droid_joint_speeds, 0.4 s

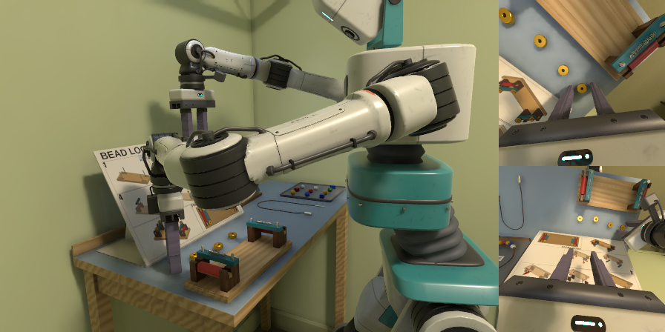R joints 108 8 -93 62 -74 97 -108, 530 -30 240, 0 0 -100, 30 96 0, 43. L joints 71 33 -77 86 74 -91 85, 511 172 21, 0 0 -100, -55 83 0, 43. Torso joints 337. Base. Camera 165 774 358, 26 -95 -18, -97 -26 -4

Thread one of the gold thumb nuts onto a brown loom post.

[0.00, 0.00, 0.00, 0.00, 0.00, 0.00, 0.00, 0.67, 0.00, 0.00, 0.00, 0.00, 0.00, 0.00, 0.00, 0.98, 0.000, 0.000, 0.000, 0.000]
